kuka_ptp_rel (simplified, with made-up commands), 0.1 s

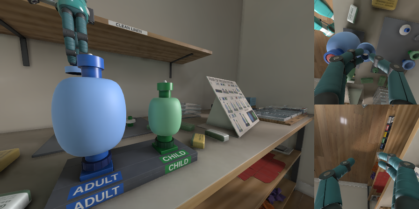R joints 113 101 -79 121 104 -85 -11, 431 -337 127, 0 0 -100, 55 84 0, 56, tips 0 -37 146, 12 36 147, -12 36 147. L joints 137 98 -77 120 -60 102 107, 393 287 264, -1 -2 -100, 63 78 -2, 11, tips 0 14 144, 12 -15 146, -12 -14 146. Torso joints 359. Base. Camera 181 24 183, 96 26 -11, 26 -97 0

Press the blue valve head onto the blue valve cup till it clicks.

R: GRIP(56.4)
L: PTP_REL {A1 1.99, A2 -2.55, A3 0.90, A4 -0.75, A5 1.91, A6 0.78, A7 8.35}
L: GRIP(0.0)
L: SET_middle({middle_x 0.0, middle_y 1.1, middle_z -0.6})
